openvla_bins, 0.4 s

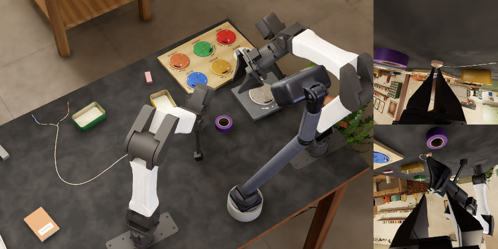R 155 -117 1859, -80 55 25, 36 77 -52, 41. L 34 -14 1948, 8 -21 98, -99 -10 6, 8. Camera 1595, 0 -59 -81

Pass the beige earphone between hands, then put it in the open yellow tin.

127 128 129 128 128 128 139 128 124 124 131 129 127 0
